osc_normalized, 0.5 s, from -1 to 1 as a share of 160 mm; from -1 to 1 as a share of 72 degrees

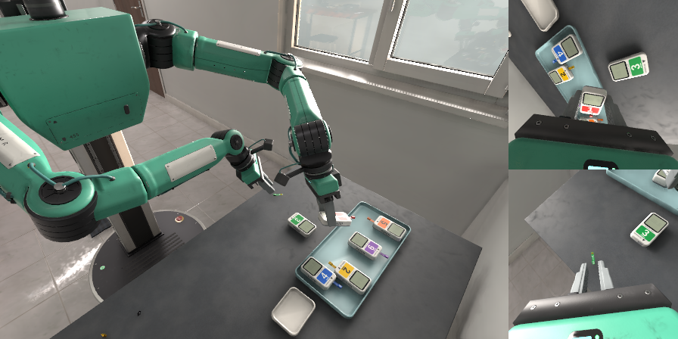R 503 300 41, 34 45 -82, 79 -61 0, 20. L 713 287 88, 37 1 -93, -76 57 -30, 44. Camera 902 -141 589, -57 53 -63, 70 72 -2

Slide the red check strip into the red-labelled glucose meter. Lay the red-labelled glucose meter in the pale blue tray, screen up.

[0.000, 0.000, 0.000, 0.000, 0.000, 0.000, 0.63, 0.165, -0.019, -0.070, 0.230, -0.004, -0.569, 0.46]
